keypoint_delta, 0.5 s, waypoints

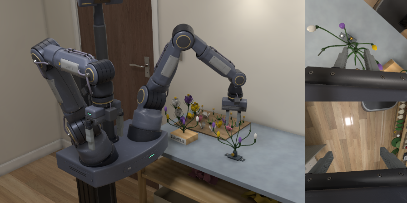R -170 558 1127, 0 100 0, 67 0 74, 110. L 340 774 1679, -6 100 -1, -98 -6 20, 36. Base. Camera 973, -1 36 93, 100 4 0

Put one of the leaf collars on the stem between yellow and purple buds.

R500500500 L502513501500500498491501500 B500500500
